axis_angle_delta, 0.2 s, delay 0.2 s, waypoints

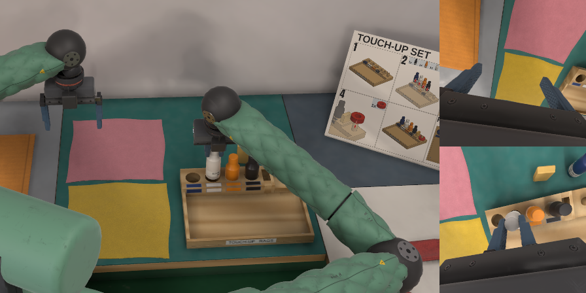R 761 -374 946, 34 0 -94, -1 -100 0, 23. L 799 -38 1017, 0 0 -100, 0 -100 0, 110. Base. Camera -585 -182 2127, 75 -11 -65, -11 -99 5

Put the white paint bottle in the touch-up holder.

right position: 0.1 0.0 -2.8; rotation: 0.57 0.29 -0.77 0.4; gripper: 0.0
left position: 0.0 -0.1 0.0
base: 0.0 0.0 0.1
